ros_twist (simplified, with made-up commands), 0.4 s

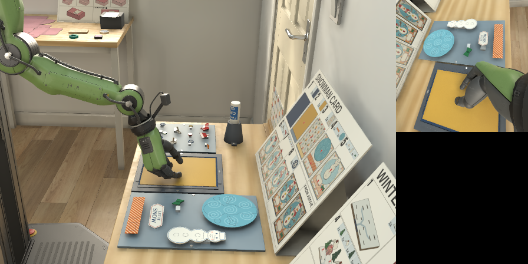R 493 -262 24, 59 41 -69, -10 -82 -57, 12, tips 15 26 125, 15 64 125, 6 43 74, -10 40 66. Base. Camera 462 -1291 645, 7 89 -45, 100 -7 2

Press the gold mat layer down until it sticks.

twist: {linear: {x: 0.046, y: -0.071, z: 0.076}, angular: {x: -0.34, y: 0.10, z: 0.41}}
gripper: {position: 0.022}
thumb: {thumb_x: 0.000, thumb_y: 0.000, thumb_z: 0.000}
index: {index_x: 0.002, index_y: -0.008, index_z: -0.001}
middle: {middle_x: 0.000, middle_y: 0.000, middle_z: 0.000}
ring: {ring_x: 0.000, ring_y: 0.000, ring_z: 0.000}
cmd_vel: {linear: {x: 0.000, y: 0.000}, angular: {z: 0.000}}
